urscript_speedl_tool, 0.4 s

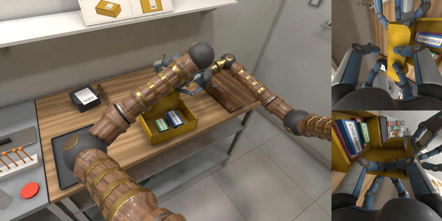R 77 584 733, -88 27 -39, -47 -64 60, 17, tips 0 -17 173, 15 -4 168, -2 20 173, -20 2 174. L 21 490 679, -31 72 62, 86 49 -14, 57, tips 0 39 177, 38 0 178, 0 -38 177, -39 0 178. Base. Camera 1607, 2 72 70, 100 -3 0

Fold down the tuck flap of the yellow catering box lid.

speedl(in_tool([-0.017, -0.016, -0.083, 0.00, -0.03, 0.03]), a=5) # right
rq_move(158) # right
set_thumb([0.000, -0.070, 0.012]) # right
set_index([0.132, 0.014, 0.028]) # right
set_middle([0.003, 0.069, 0.015]) # right
set_ring([-0.088, -0.004, 0.014]) # right
speedl(in_tool([0.000, 0.000, 0.000, 0.00, 0.00, 0.00]), a=5) # left
rq_move(171) # left
set_thumb([0.000, 0.010, 0.004]) # left
set_index([0.015, 0.000, 0.006]) # left
set_middle([0.000, -0.016, 0.006]) # left
set_ring([-0.014, 0.000, 0.006]) # left
set_base([0.000, 0.000, 0.000])
